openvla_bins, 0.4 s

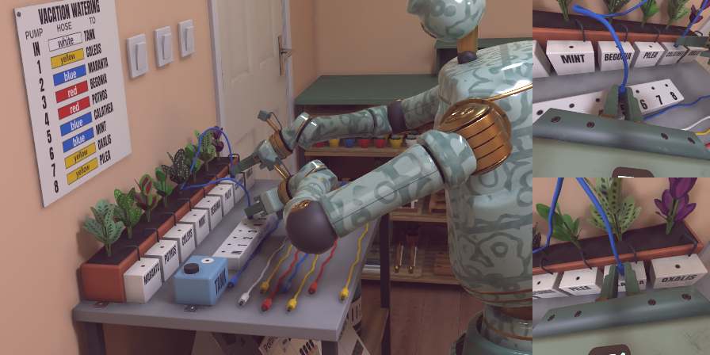R -77 -22 1979, -84 45 30, 18 -30 94, 12. L -29 74 1755, -64 31 71, 66 -26 71, 12. Base. Camera 632, -6 -96 -29

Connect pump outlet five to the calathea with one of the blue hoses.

126 119 127 129 127 135 1 126 120 126 133 126 133 0 128 128 128
